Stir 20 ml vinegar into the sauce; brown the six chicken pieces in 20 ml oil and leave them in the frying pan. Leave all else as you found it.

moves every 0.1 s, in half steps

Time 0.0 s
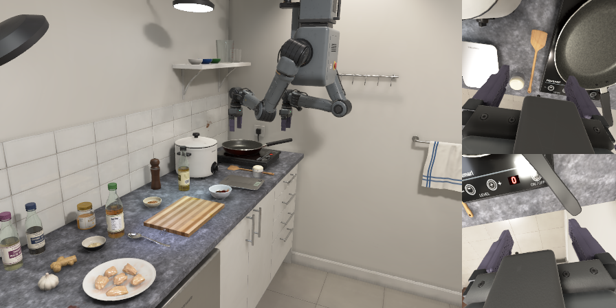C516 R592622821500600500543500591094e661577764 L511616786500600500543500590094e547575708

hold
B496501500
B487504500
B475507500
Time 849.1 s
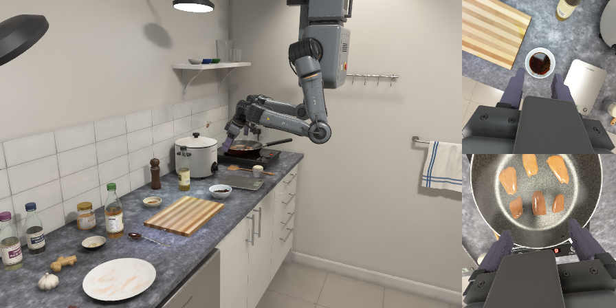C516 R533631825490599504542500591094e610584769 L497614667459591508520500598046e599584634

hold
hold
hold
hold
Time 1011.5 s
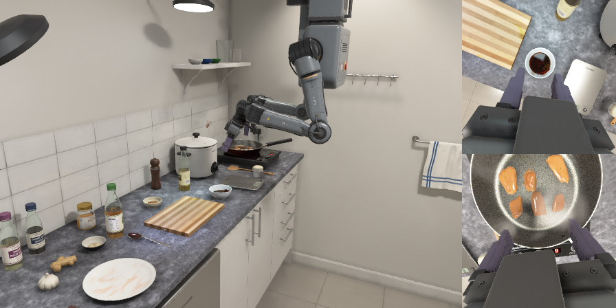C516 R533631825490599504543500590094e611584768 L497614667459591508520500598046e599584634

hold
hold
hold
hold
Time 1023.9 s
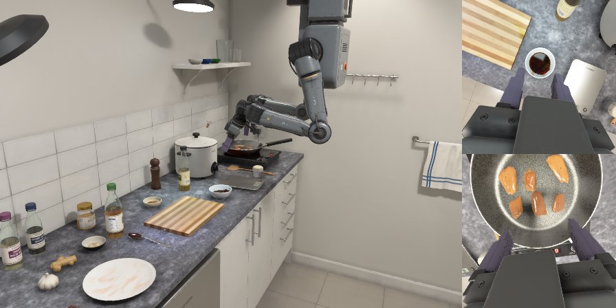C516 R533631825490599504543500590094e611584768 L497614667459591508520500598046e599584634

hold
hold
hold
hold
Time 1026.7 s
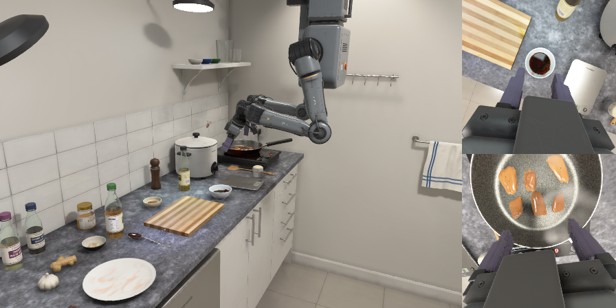C516 R533631825490599504543500590094e611584768 L497614667459591508520500598046e599584634

hold
hold
hold
hold
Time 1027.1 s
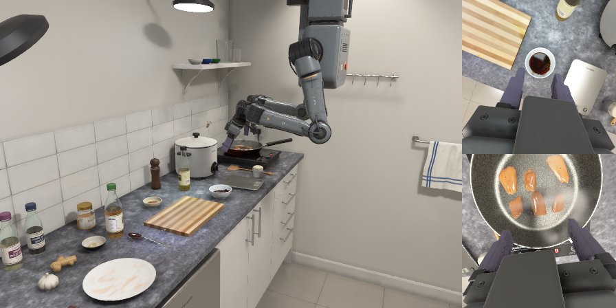C516 R533631825490599504543500590094e611584768 L497614667459591508520500598046e599584634

hold
hold
hold
hold
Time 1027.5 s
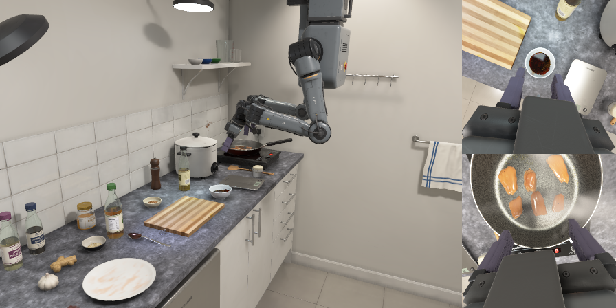C516 R533631825490599504543500590094e611584768 L497614667459591508520500598046e599584634

hold
hold
hold
hold
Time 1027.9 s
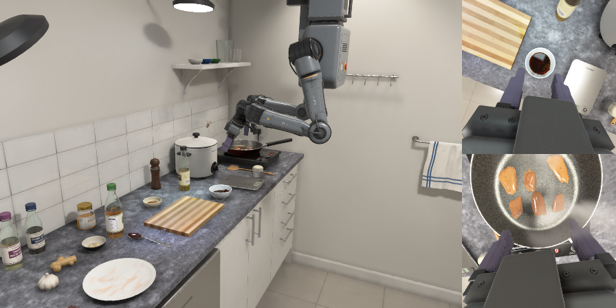C516 R533631825490599504543500590094e611584768 L497614667459591508520500598046e599584634

hold
hold
hold
hold
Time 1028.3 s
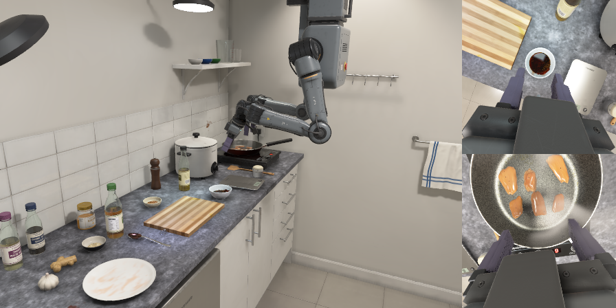C516 R533631825490599504543500590094e611584768 L497614667459591508520500598046e599584634

hold
hold
hold
hold
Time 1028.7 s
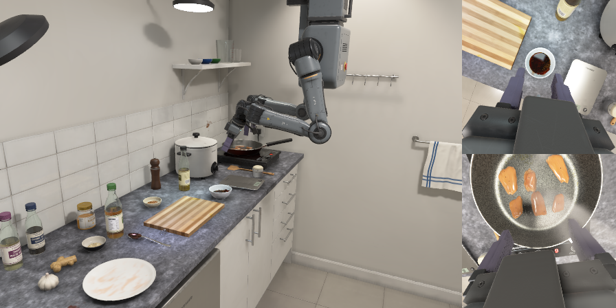C516 R533631825490599504543500590094e611584768 L497614667459591508520500598046e599584634

hold
hold
hold
hold
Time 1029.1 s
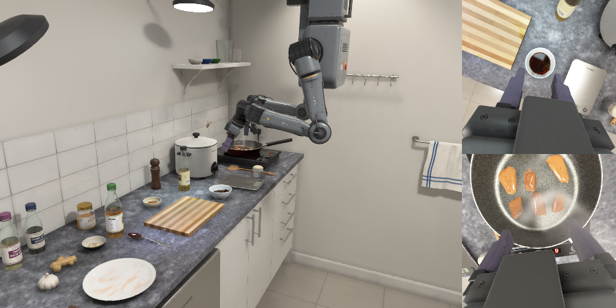C516 R533631825490599504543500590094e611584768 L497614667459591508520500598046e599584634

hold
hold
hold
hold
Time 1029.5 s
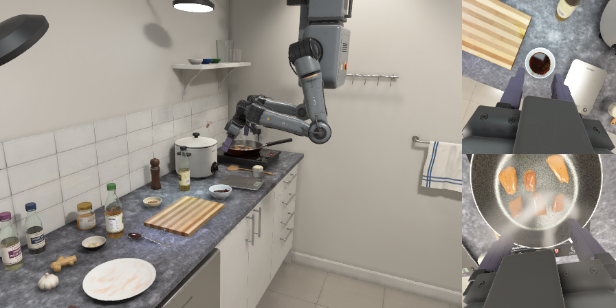C516 R533631825490599504543500590094e611584768 L497614667459591508520500598046e599584634

hold
hold
hold
hold
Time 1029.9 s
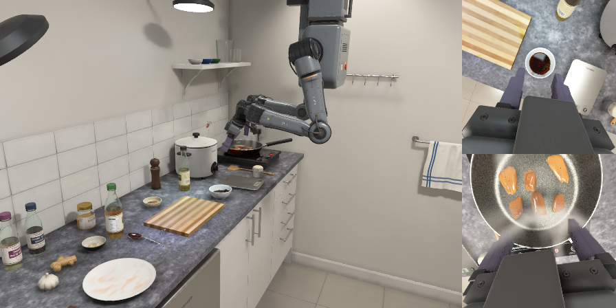C516 R533631825490599504543500590094e611584768 L497614667459591508520500598046e599584634

hold
hold
hold
hold
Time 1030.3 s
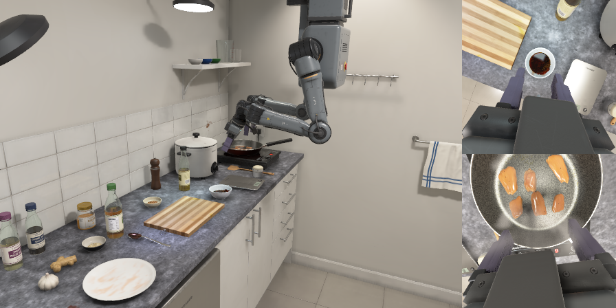C516 R533631825490599504543500590094e611584768 L497614667459591508520500598046e599584634

hold
hold
hold
hold
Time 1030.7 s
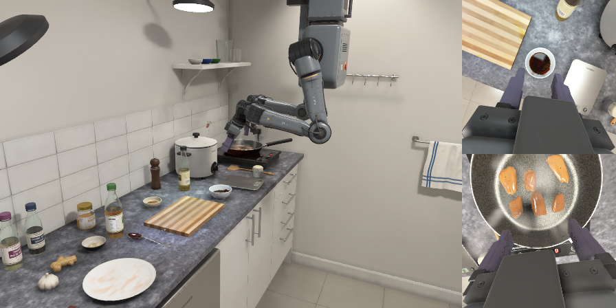C516 R533631825490599504543500590094e611584768 L497614667459591508520500598046e599584634

hold
hold
hold
hold
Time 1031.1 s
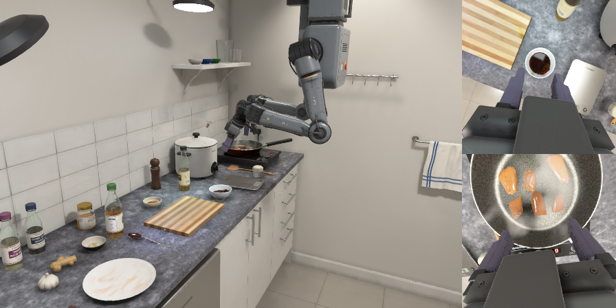C516 R533631825490599504543500590094e611584768 L497614667459591508520500598046e599584634

hold
hold
hold
hold
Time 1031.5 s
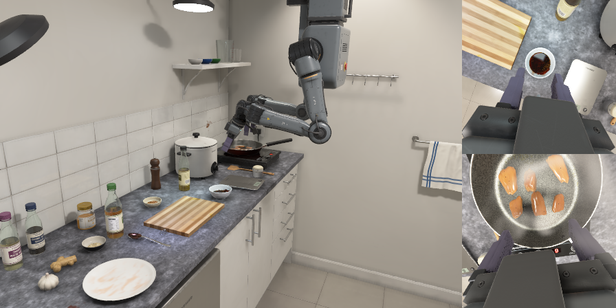C516 R533631825490599504543500590094e611584768 L497614667459591508520500598046e599584634

hold
hold
hold
hold
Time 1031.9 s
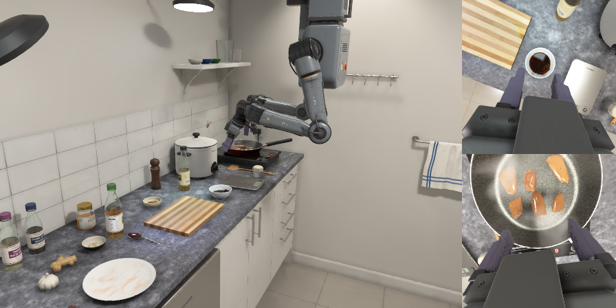C516 R533631825490599504543500590094e611584768 L497614667459591508520500598046e599584634

hold
hold
hold
hold
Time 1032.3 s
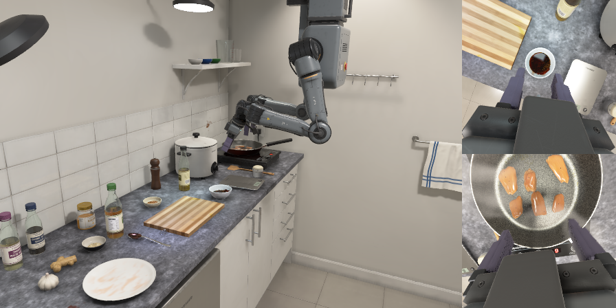C516 R533631825490599504543500590094e611584768 L497614667459591508520500598046e599584634

hold
hold
hold
hold
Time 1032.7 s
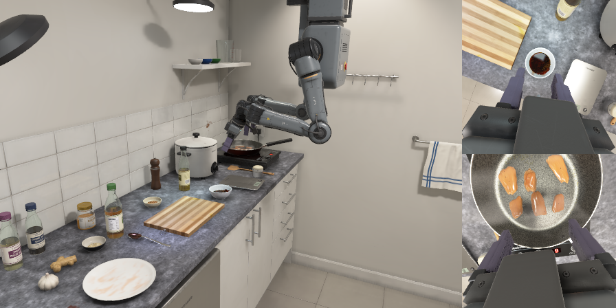C516 R533631825490599504543500590094e611584768 L497614667459591508520500598046e599584634

hold
hold
hold
hold
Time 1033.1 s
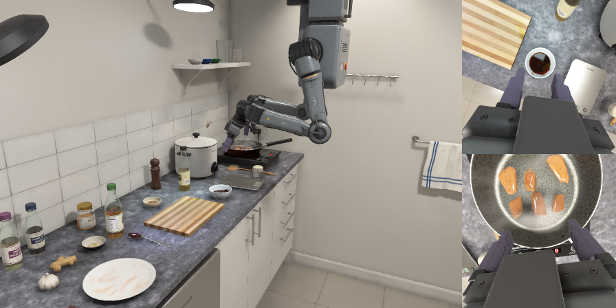C516 R533631825490599504543500590094e611584768 L497614667459591508520500598046e599584634

hold
hold
hold
hold
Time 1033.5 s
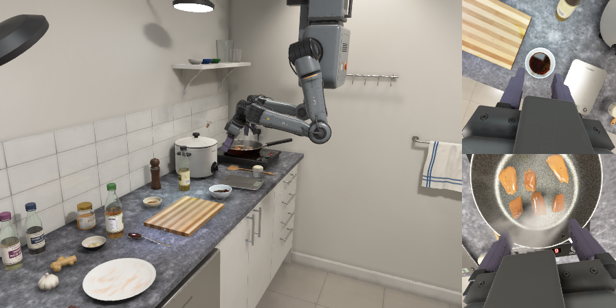C516 R533631825490599504543500590094e611584768 L497614667459591508520500598046e599584634

hold
hold
hold
hold
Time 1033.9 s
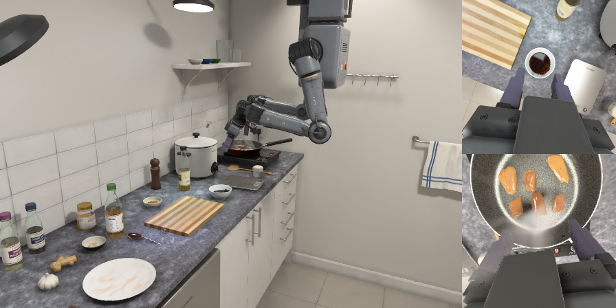C516 R533631825490599504543500590094e611584768 L497614667459591508520500598046e599584634

hold
hold
hold
hold
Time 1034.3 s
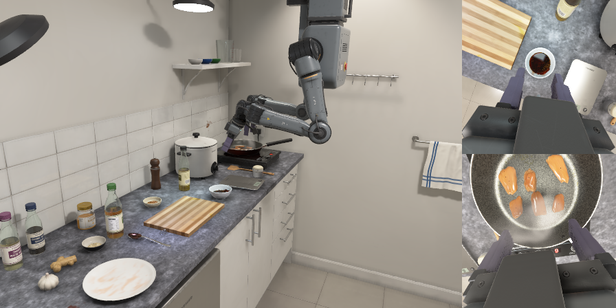C516 R533631825490599504543500590094e611584768 L497614667459591508520500598046e599584634

hold
hold
hold
hold
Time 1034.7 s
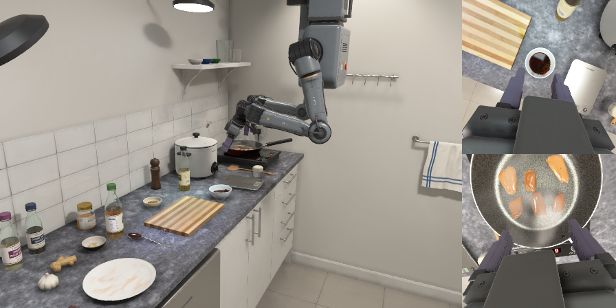C516 R533631825490599504543500590094e611584768 L497614667459591508520500598046e599584634

hold
hold
hold
hold
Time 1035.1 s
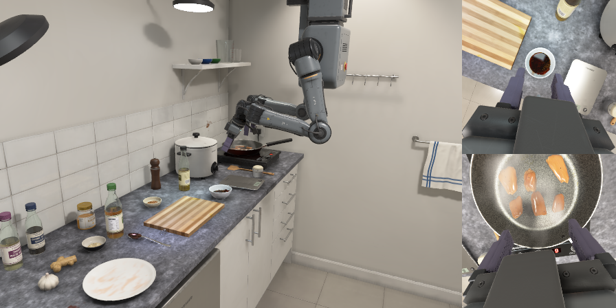C516 R533631825490599504543500590094e611584768 L497614667459591508520500598046e599584634

hold
hold
hold
hold
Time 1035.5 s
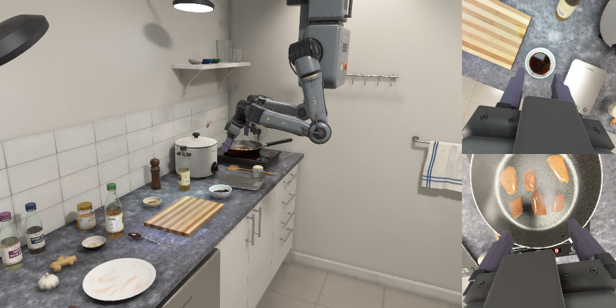C516 R533631825490599504543500590094e611584768 L497614667459591508520500598046e599584634

hold
hold
hold
hold
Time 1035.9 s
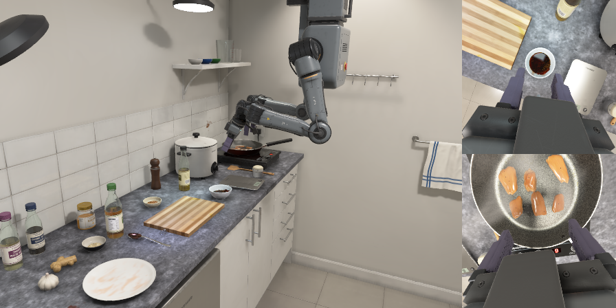C516 R533631825490599504543500590094e611584768 L497614667459591508520500598046e599584634

hold
hold
hold
hold
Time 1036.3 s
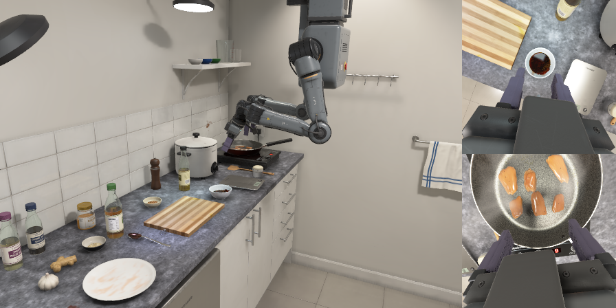C516 R533631825490599504543500590094e611584768 L497614667459591508520500598046e599584634

hold
hold
hold
hold
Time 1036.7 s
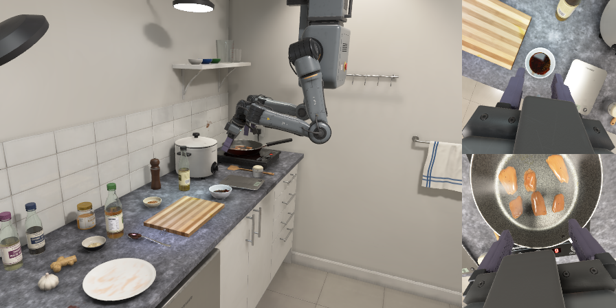C516 R533631825490599504543500590094e611584768 L497614667459591508520500598046e599584634

hold
hold
hold
hold
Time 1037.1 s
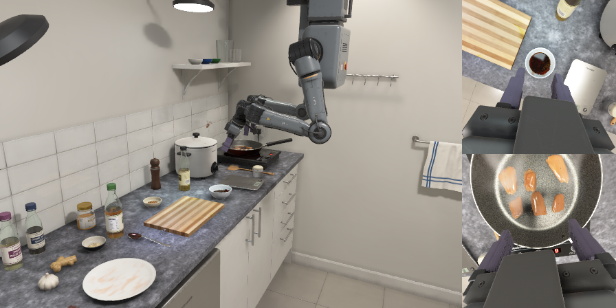C516 R533631825490599504543500590094e611584768 L497614667459591508520500598046e599584634

hold
hold
hold
hold
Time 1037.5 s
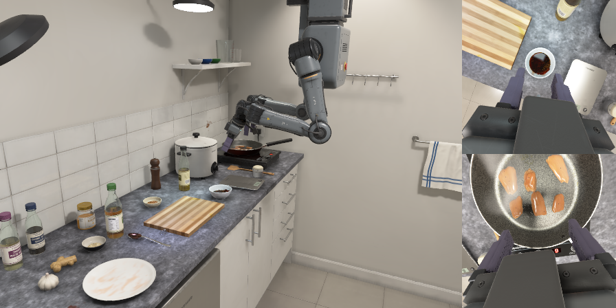C516 R533631825490599504543500590094e611584768 L497614667459591508520500598046e599584634

hold
hold
hold
hold
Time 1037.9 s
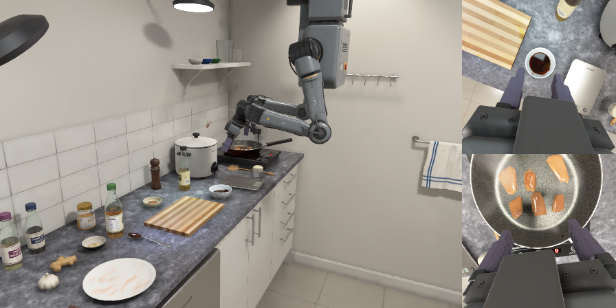C516 R533631825490599504543500590094e611584768 L497614667459591508520500598046e599584634

hold
hold
hold
hold
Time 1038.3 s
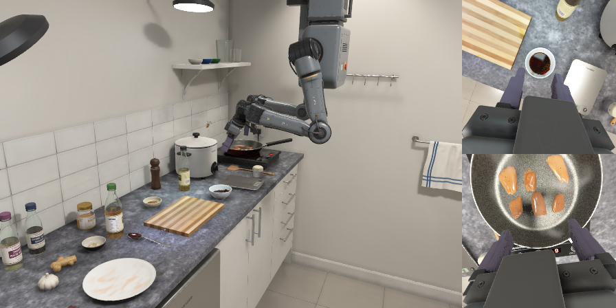C516 R533631825490599504543500590094e611584768 L497614667459591508520500598046e599584634

hold
hold
hold
hold
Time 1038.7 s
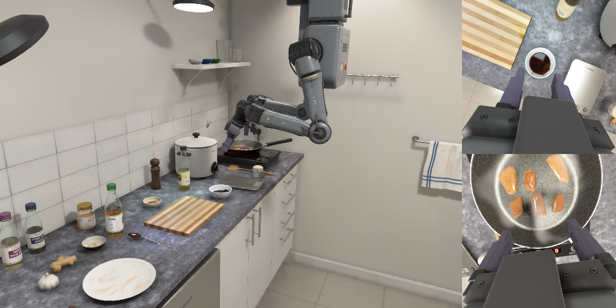C516 R533631825490599504543500590094e611584768 L497614667459591508520500598046e599584634

hold
hold
hold
hold
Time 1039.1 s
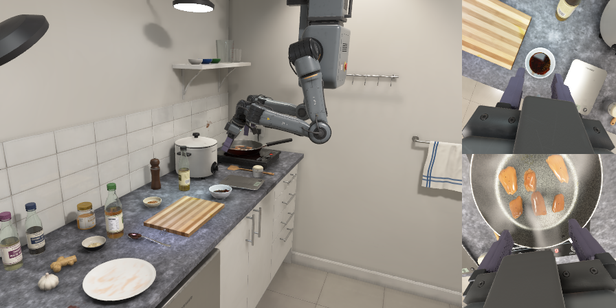C516 R533631825490599504543500590094e611584768 L497614667459591508520500598046e599584634

hold
hold
hold
hold
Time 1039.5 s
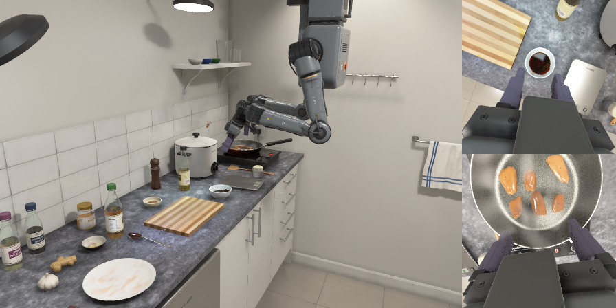C516 R533631825490599504543500590094e611584768 L497614667459591508520500598046e599584634

hold
hold
hold
hold
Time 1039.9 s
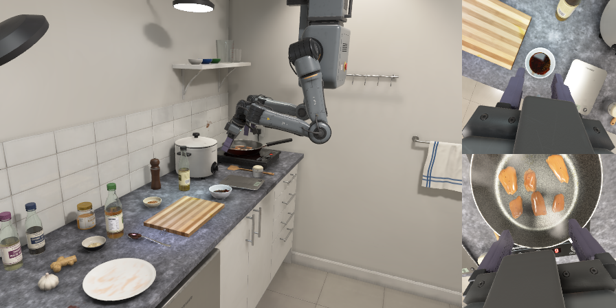C516 R533631825490599504543500590094e611584768 L497614667459591508520500598046e599584634

hold
hold
hold
hold
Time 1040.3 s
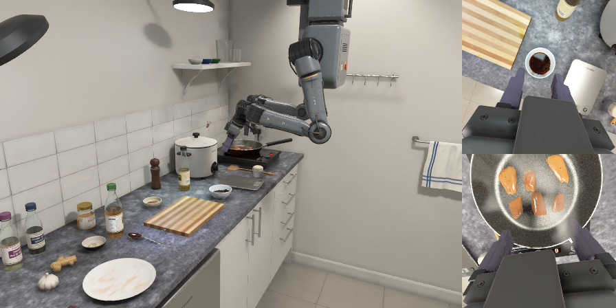C516 R533631825490599504543500590094e611584768 L497614667459591508520500598046e599584634

hold
hold
hold
hold
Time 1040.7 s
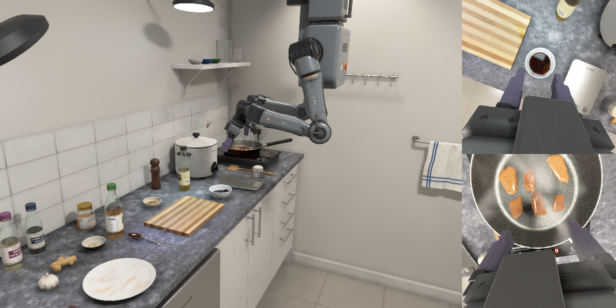C516 R533631825490599504543500590094e611584768 L497614667459591508520500598046e599584634

hold
hold
hold
hold
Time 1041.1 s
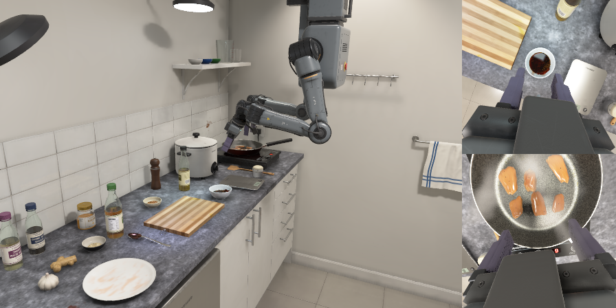C516 R533631825490599504543500590094e611584768 L497614667459591508520500598046e599584634

hold
hold
hold
hold
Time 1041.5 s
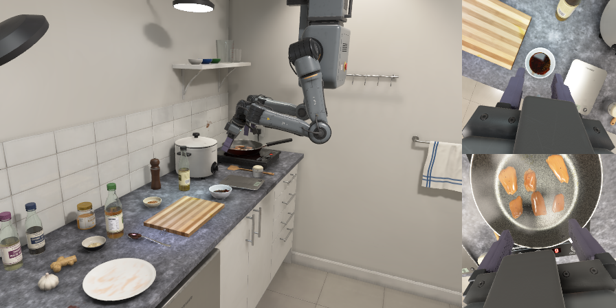C516 R533631825490599504543500590094e611584768 L497614667459591508520500598046e599584634

hold
hold
hold
hold
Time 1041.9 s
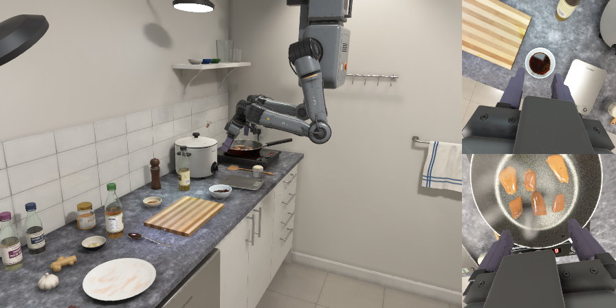C516 R533631825490599504543500590094e611584768 L497614667459591508520500598046e599584634

hold
hold
hold
hold
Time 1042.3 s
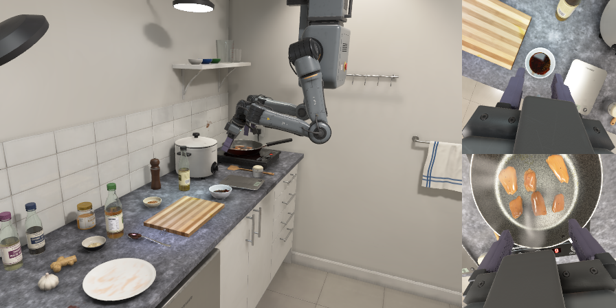C516 R533631825490599504543500590094e611584768 L497614667459591508520500598046e599584634

hold
hold
hold
hold
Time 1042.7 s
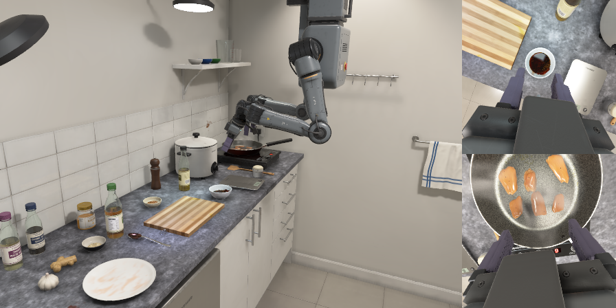C516 R533631825490599504543500590094e611584768 L497614667459591508520500598046e599584634

hold
hold
hold
hold
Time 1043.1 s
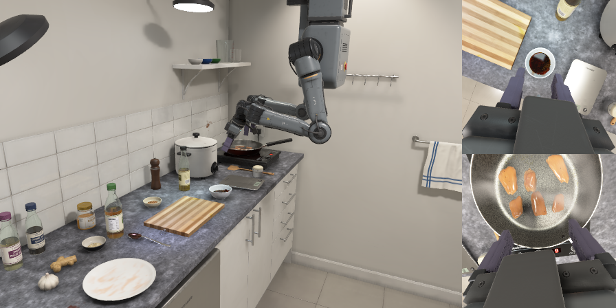C516 R533631825490599504543500590094e611584768 L497614667459591508520500598046e599584634

hold
hold
hold
hold
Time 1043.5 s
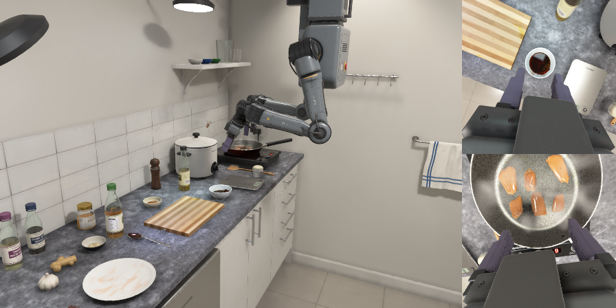C516 R533631825490599504543500590094e611584768 L497614667459591508520500598046e599584634

hold
hold
hold
hold
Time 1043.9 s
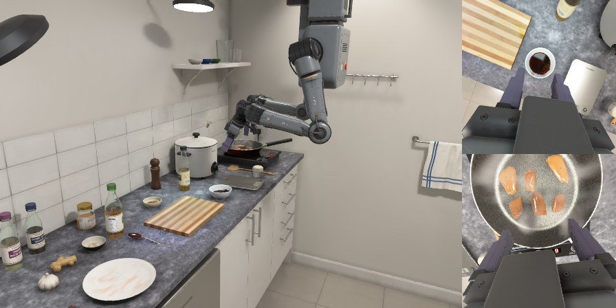C516 R533631825490599504543500590094e611584768 L497614667459591508520500598046e599584634

hold
hold
hold
hold
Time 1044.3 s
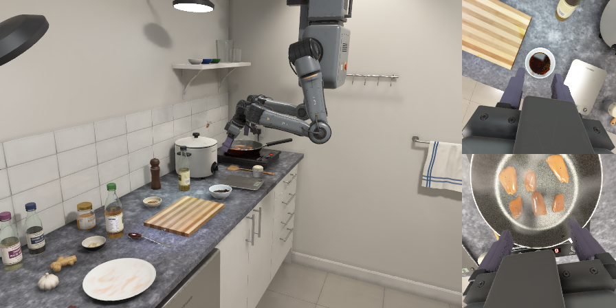C516 R533631825490599504543500590094e611584768 L497614667459591508520500598046e599584634

hold
hold
hold
hold
